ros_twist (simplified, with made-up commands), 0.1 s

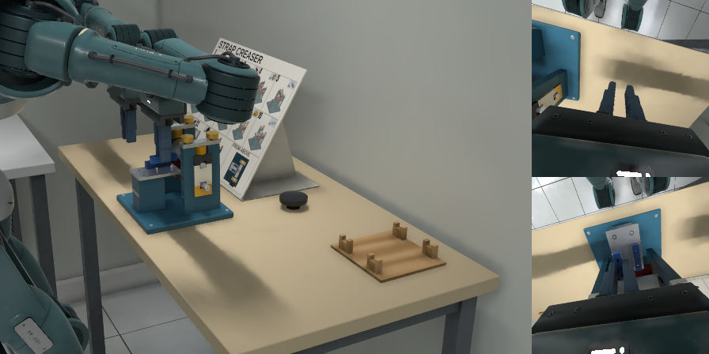R 308 -96 126, 0 0 -100, 0 100 0, 11. L 308 116 105, -1 1 -100, 0 100 1, 18. Base. Camera -147 -1340 576, 45 82 -35, 88 -48 1

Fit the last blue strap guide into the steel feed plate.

right_twist: {linear: {x: 0.001, y: 0.002, z: -0.006}, angular: {x: 0.00, y: 0.00, z: 0.00}}
right_gripper: {position: 0.006}
left_twist: {linear: {x: 0.000, y: 0.000, z: 0.000}, angular: {x: 0.00, y: 0.00, z: 0.00}}
left_gripper: {position: 0.018}
cmd_vel: {linear: {x: 0.000, y: 0.000}, angular: {z: 0.00}}
